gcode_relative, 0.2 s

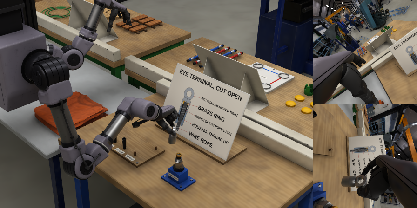R 501 -351 210, 43 -42 -80, 77 63 8, 19, tips 15 21 124, 22 67 126, 5 45 63, -12 42 56, -28 39 51. L 622 128 487, 0 0 -100, -100 0 0, 96, tips 15 12 123, 26 -105 124, 5 -106 125, -16 -106 122, -40 -102 103. Base. Camera -722 -1545 1338, 59 63 -51, 73 -69 0

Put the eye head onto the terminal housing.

T1 G91 G1 X-19.4 Y-31.7 Z3.1 A-3.0 B-3.9 C-3.5 S4.0
